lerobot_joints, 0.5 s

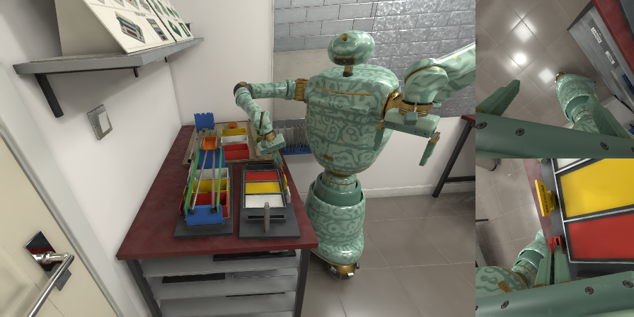R joints 109 33 -103 105 -90 74 -5, 456 -55 75, -17 37 -91, 72 -58 -37, 3. L joints 12 139 8 123 160 -84 52, 384 331 250, 1 0 -100, 0 -100 0, 110. Torso joints 237. Base. Camera 1091 498 592, -52 -70 -50, -78 62 -6
{"right_j1.pos": 108.5, "right_j2.pos": 33.3, "right_j3.pos": -103.2, "right_j4.pos": 105.2, "right_j5.pos": -89.8, "right_j6.pos": 74.1, "right_j7.pos": -5.0, "right_grip.pos": 2, "left_j1.pos": 12.5, "left_j2.pos": 138.6, "left_j3.pos": 8.0, "left_j4.pos": 122.6, "left_j5.pos": 160.1, "left_j6.pos": -83.6, "left_j7.pos": 52.3, "left_grip.pos": 100, "t1.pos": 237.4, "forward.pos": 0.0, "left.pos": 0.0, "turn_left.pos": 0.0}

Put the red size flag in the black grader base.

{"right_j1.pos": 107.4, "right_j2.pos": 33.2, "right_j3.pos": -103.8, "right_j4.pos": 104.8, "right_j5.pos": -90.7, "right_j6.pos": 72.9, "right_j7.pos": -5.0, "right_grip.pos": 0, "left_j1.pos": 12.4, "left_j2.pos": 138.6, "left_j3.pos": 8.1, "left_j4.pos": 122.6, "left_j5.pos": 160.1, "left_j6.pos": -83.6, "left_j7.pos": 52.3, "left_grip.pos": 100, "t1.pos": 237.3, "forward.pos": 0.0, "left.pos": -0.1, "turn_left.pos": 0.0}
